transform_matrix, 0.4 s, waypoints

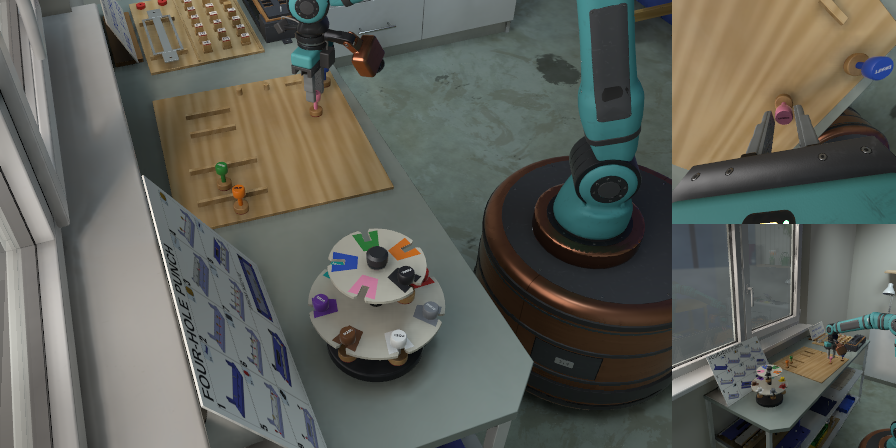R 654 -295 66, 0 0 -100, -72 -70 0, 29. Camera 1050 970 956, -23 -68 -70, -94 35 -2
matrix: 0.699 -0.715 -0.003 0.654 -0.715 -0.699 -0.001 -0.295 -0.002 0.003 -1.000 0.066; gripper: 0.029

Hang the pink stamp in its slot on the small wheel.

matrix: 0.699 -0.715 -0.005 0.655 -0.715 -0.699 0.001 -0.293 -0.004 0.003 -1.000 0.072; gripper: 0.000
